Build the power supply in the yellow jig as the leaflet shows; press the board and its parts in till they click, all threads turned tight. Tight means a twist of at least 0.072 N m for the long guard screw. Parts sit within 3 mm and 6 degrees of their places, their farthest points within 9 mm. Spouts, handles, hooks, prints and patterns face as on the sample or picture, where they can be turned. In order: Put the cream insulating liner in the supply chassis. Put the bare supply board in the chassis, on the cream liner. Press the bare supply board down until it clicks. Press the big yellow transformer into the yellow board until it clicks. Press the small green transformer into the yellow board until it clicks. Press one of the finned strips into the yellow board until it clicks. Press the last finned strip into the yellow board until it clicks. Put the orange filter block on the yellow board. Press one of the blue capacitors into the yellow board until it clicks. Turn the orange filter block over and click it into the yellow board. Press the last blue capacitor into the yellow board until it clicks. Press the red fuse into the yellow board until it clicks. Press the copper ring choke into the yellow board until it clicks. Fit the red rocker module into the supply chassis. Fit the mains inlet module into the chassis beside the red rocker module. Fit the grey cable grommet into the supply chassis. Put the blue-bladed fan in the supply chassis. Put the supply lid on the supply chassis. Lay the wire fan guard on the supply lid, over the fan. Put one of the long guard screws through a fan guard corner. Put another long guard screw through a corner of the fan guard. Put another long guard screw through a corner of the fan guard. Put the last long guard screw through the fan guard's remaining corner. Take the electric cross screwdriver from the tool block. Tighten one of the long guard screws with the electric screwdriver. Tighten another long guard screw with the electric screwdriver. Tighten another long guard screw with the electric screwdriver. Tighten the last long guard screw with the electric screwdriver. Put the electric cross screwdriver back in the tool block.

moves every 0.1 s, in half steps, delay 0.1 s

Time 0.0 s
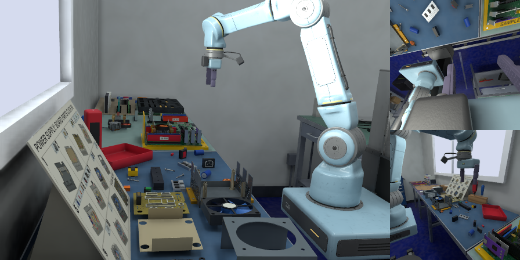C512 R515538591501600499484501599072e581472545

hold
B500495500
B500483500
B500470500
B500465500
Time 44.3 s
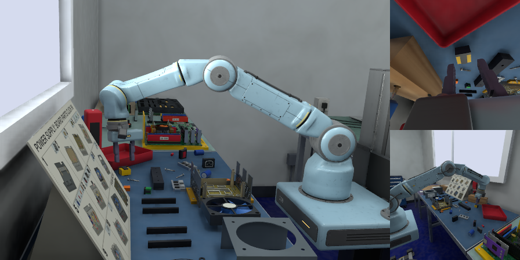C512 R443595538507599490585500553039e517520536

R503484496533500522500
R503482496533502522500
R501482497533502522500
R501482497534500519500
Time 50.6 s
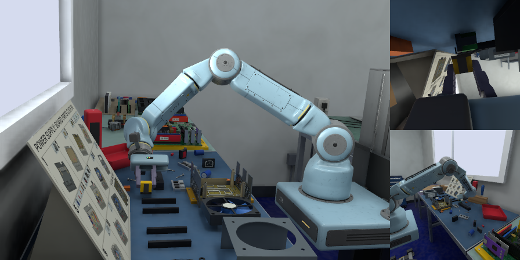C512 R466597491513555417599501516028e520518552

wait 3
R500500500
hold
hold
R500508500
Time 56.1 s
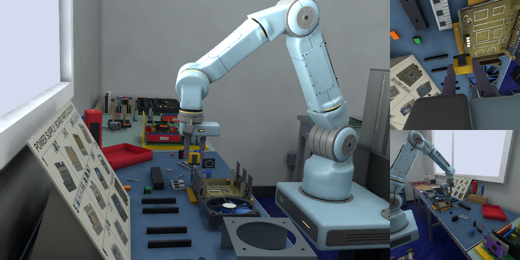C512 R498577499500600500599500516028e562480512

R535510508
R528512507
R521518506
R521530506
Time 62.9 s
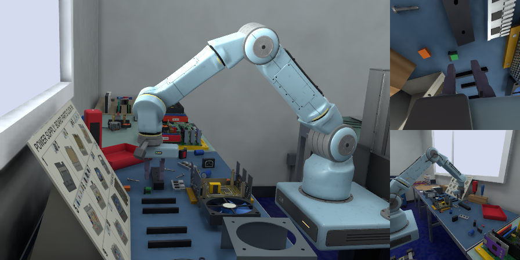C512 R469596503501600500600499504028e536500509

hold
hold
R500498500
hold
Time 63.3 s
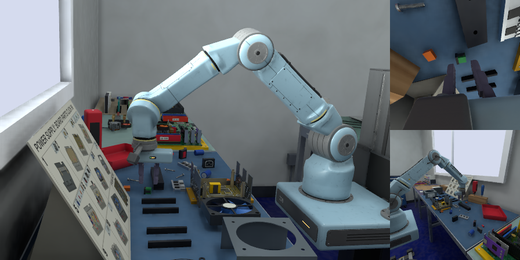C512 R466599503501600500600499503028e534503509

hold
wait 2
R500518500
R500534500
R498534501
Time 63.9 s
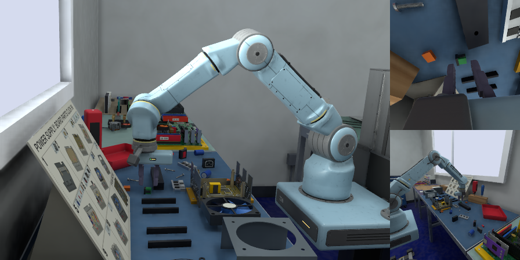C512 R466600503500600500600500503028e534503508

R501524502
R504512500
R506504499
hold
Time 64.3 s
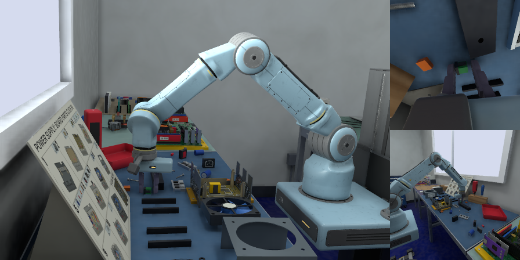C512 R467606503501600500600499503028e532505508

hold
R500500500500500500472
R500500500
hold
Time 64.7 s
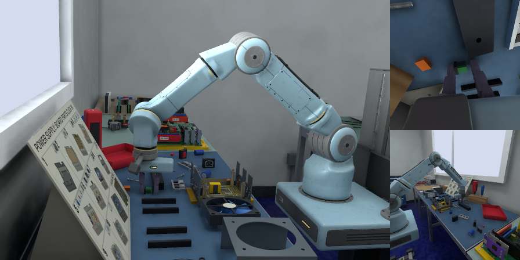C512 R467605503501600500600499503023e532505508

hold
hold
hold
hold
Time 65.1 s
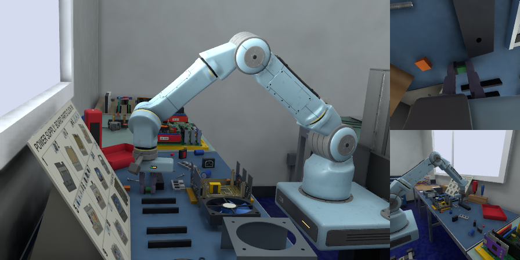C512 R467605503501600500600499503018e532505508

hold
R499478503
R498456505500498500500
R497456508
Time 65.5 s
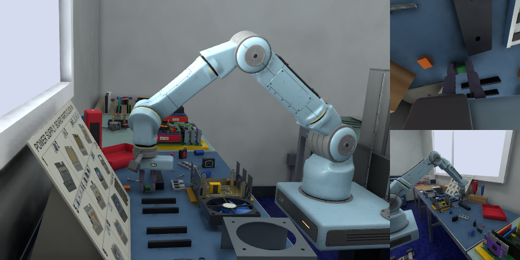C512 R467602503500600500600500503018e533504508

R494472512500498500500
R491482522500496500500
R491486531500492500500
R488494530500492500500
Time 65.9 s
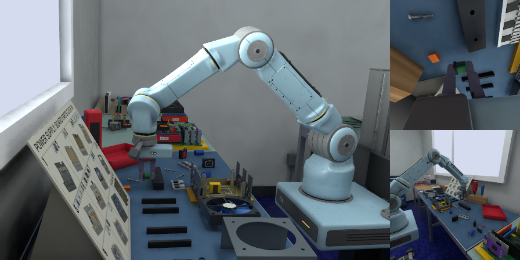C512 R466596507500600500600500506018e534501511

R489498528500494500500
R488504530500494500500
R486506540500492500500
R481512553500488500500
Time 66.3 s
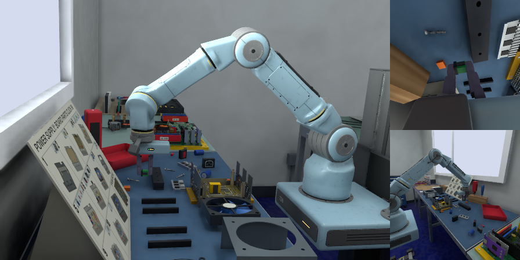C512 R463596514500600500599500511018e533502515

R478516560500486500500
R480514550500488500500
R487510533500492500500
R490512529500494500500
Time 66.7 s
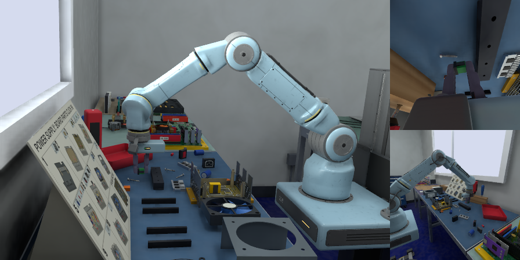C512 R459599524501600500598499520018e529504522

R486514536500492500500
R484516541500490500500
R486518540501492502500
R489522528501494502500
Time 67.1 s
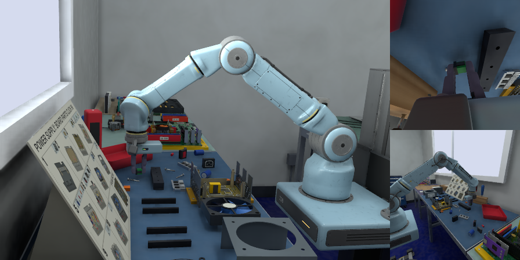C512 R457602533501600500596499527018e526507526

R495520509
R498514501
hold
hold
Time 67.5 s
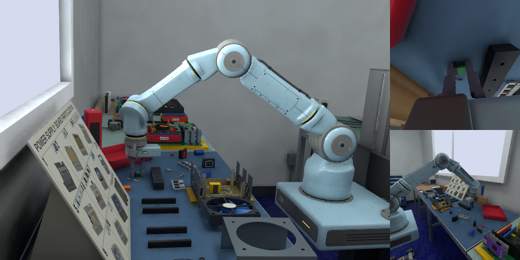C512 R456605535500600500596500528018e524510528

R500500500500500500510
R500500500500500500507
hold
hold
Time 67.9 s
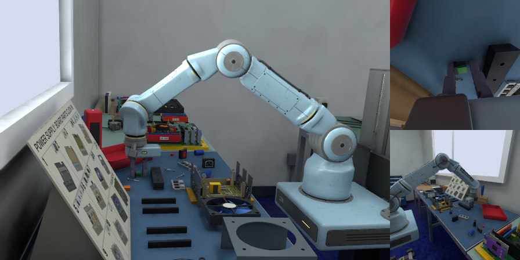C512 R456606535500600500596500528026e524510528

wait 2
R497500499
R497496499
R497478499499494503500
R500460500498488505500
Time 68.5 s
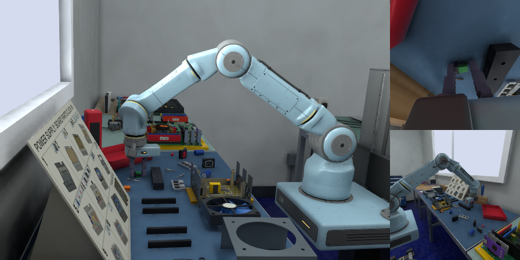C512 R455605535500600500596500529026e524510528

R502462499499478507500
R502474499499470512500
R504484498498466514500
R504486498498466514500
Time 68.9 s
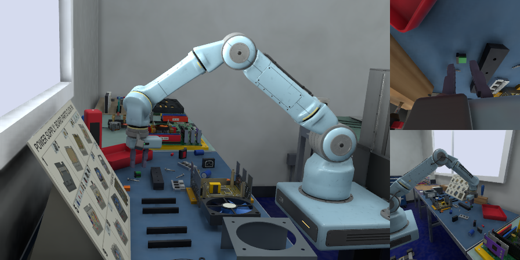C512 R455598535493600498589507546026e528504530

R504490498500466513500
R504490498501464515500
R504488500501464515500
R504488498503466516500
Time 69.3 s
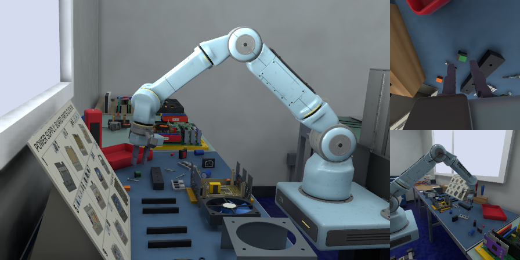C512 R456596534484599495575515565026e532499535

R502490499503466516500
R504490498503466516500
R503490501505466515500
R504488498506466517500
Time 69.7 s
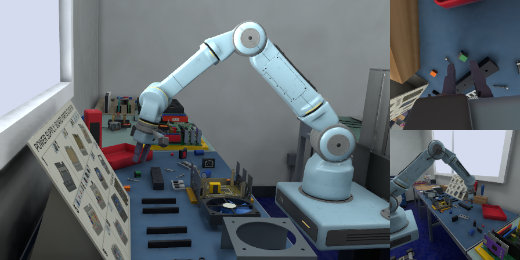C512 R457593534473596492550521584026e536495539

R504488498506468517500
R504488500508468516500
R504488498509468518500
R504490498509468518500
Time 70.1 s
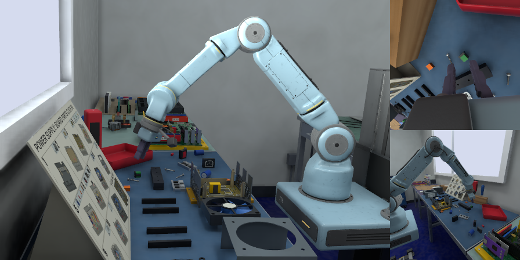C512 R458591534464593489525521595026e539492544

R504490498511468517500
R504488498511468519500
R504488498511468519500
R504490500511470519500
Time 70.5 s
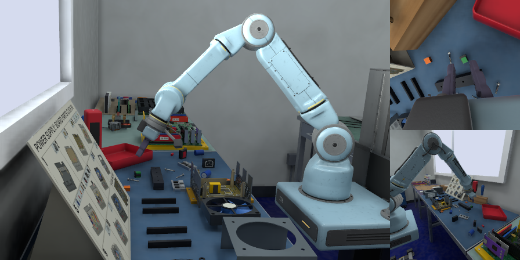C512 R458588533454588487499514599026e543490549

R502490499511472519500
R502488499513474518500
R502492499511478514500
R504494498507484510500
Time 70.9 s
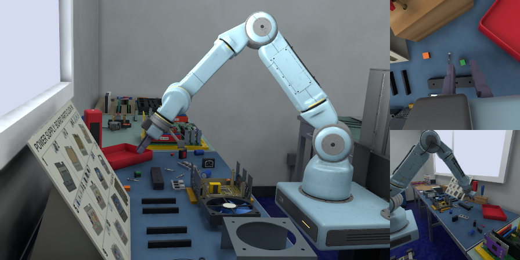C512 R459586533446583484477503597026e546489553

R503498501504492505500
hold
R499500498
hold
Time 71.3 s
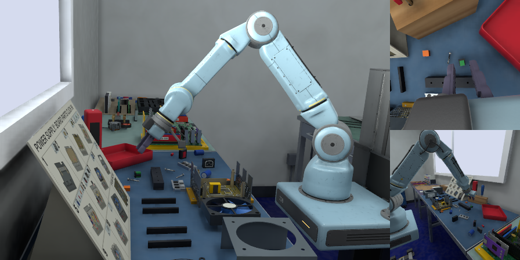C512 R459585533444581484472500596026e547488554

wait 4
R500520500
R500542500
R500554500
R500554500
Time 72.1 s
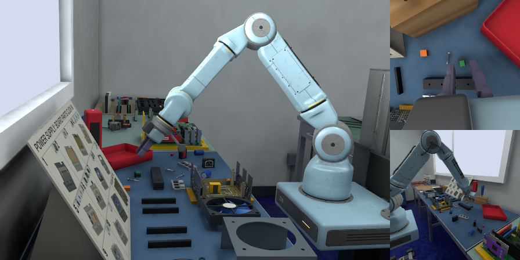C512 R459590533444582484472500596026e544490553

R500554500
R500552500
R500538500
R500528500
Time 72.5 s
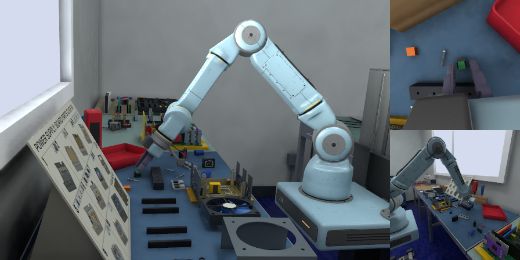C512 R459601533444582484472500596026e538495553

R499514503
R499504507
hold
hold
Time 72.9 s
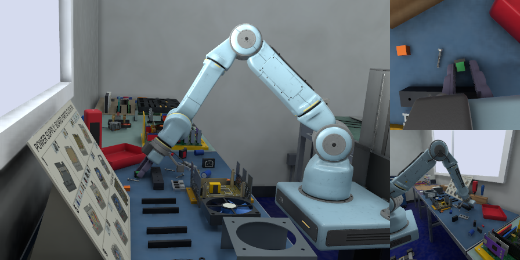C512 R459605533444582484472500596026e535498553

hold
R500500500500500500474
hold
hold
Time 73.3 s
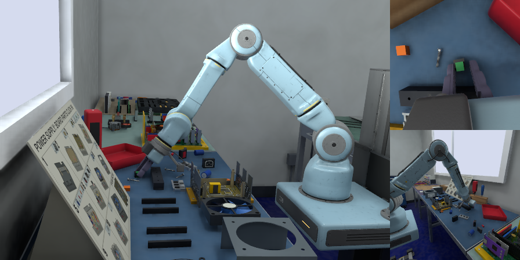C512 R459605534444581484472500596025e536498553

hold
hold
hold
hold
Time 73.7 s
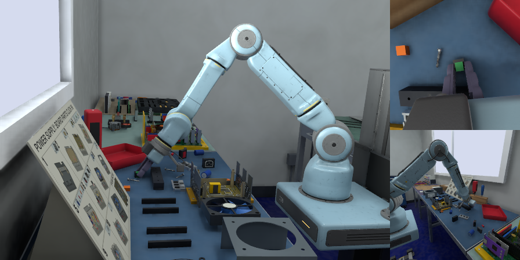C512 R459605534444581484472500596016e536498553

hold
R506482499500500496500
R513464500502500490500
R513464500503500488500
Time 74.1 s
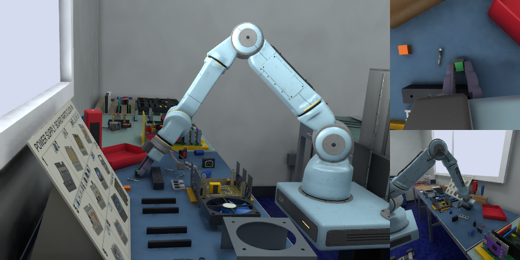C512 R460602534446583484472500596016e536497553

R511480499503500488500
R510488502503500488500
R514486502502502486500
R521486501504502480500
